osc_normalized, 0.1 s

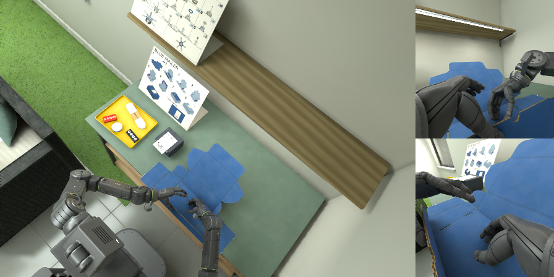R 466 -68 29, -42 51 -75, 86 49 -15, 24, tips 13 21 105, 18 58 106, 3 57 105, -11 56 102, -22 61 92. L 437 -18 90, 22 -74 -63, -89 11 -44, 81, tips 12 10 102, 18 -89 104, 3 -90 105, -11 -90 102, -24 -88 86. Base. Camera 186 -206 1505, 39 20 -90, 67 -73 12

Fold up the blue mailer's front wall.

[0.000, 0.000, 0.000, 0.000, 0.000, 0.000, 0.41, 0.000, 0.000, 0.000, 0.000, 0.000, 0.000, 0.000, 0.000, 0.000, 0.000, 0.000, 0.000, 0.000, 0.000, 0.000, 0.053, -0.004, -0.040, 0.006, 0.082, 0.004, -0.80, 0.000, 0.000, 0.000, 0.000, 0.000, 0.000, 0.000, 0.000, 0.000, 0.000, 0.000, 0.000, 0.000, 0.000, 0.000, 0.000, 0.000, 0.000]
